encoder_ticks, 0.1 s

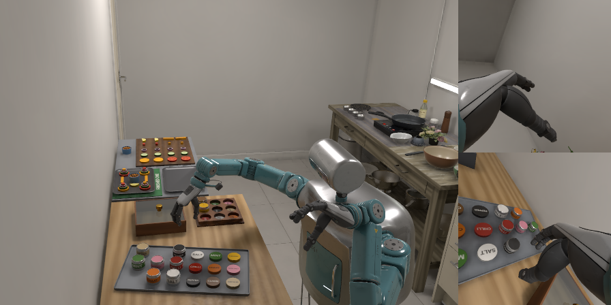R joints 45 82 -17 111 81 -72 14, 499 -423 139, 0 1 -100, 99 17 0, 60, tips 15 9 124, 24 84 126, 7 84 125. L joints 93 36 -15 144 23 -115 38, 455 259 468, 88 9 -46, -45 -8 -89, 96, tips 15 12 123, 21 -106 124, 4 -106 125. Torso joints 218. Base. Camera 1036 1012 1059, -41 -83 -38, -90 44 3
2563,2977,1857,3306,2964,1227,2213,60,15,9,124,24,84,126,7,84,125,3110,2458,1872,3685,2314,739,2482,96,15,12,123,21,-106,124,4,-106,125,218,0,0,2048

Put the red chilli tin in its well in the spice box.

2708,2813,1781,3284,2856,1110,2229,60,15,9,124,24,85,126,7,84,125,3115,2457,1873,3684,2315,737,2482,96,15,12,123,21,-106,124,4,-106,125,217,0,0,2048
